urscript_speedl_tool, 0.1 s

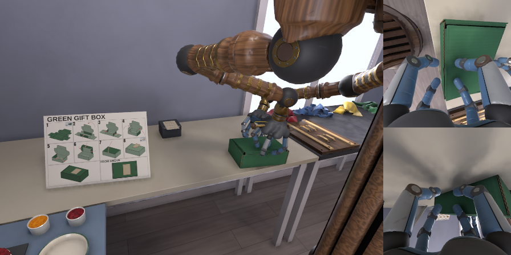R 364 581 1098, -42 71 -57, 26 -50 -82, 52, tips 0 -35 179, 34 0 179, 0 36 179, -35 0 179. L 379 526 884, -5 98 21, -84 -16 52, 60, tips 0 40 178, 41 0 179, 0 -40 179, -40 0 179. Base. Camera 632, 2 44 90, 100 -4 0

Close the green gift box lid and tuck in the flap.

speedl(in_tool([0.000, 0.000, 0.000, 0.00, 0.00, 0.00]), a=5) # right
rq_move(188) # right
set_thumb([0.000, 0.000, 0.000]) # right
set_index([0.000, 0.000, 0.000]) # right
set_middle([0.000, 0.000, 0.000]) # right
set_ring([0.000, 0.000, 0.000]) # right
speedl(in_tool([0.002, -0.007, 0.025, 0.40, 0.35, 0.03]), a=5) # left
rq_move(176) # left
set_thumb([0.000, 0.000, 0.000]) # left
set_index([0.000, 0.000, 0.000]) # left
set_middle([0.000, 0.000, 0.000]) # left
set_ring([0.000, 0.000, 0.000]) # left
set_base([0.000, 0.000, 0.00])
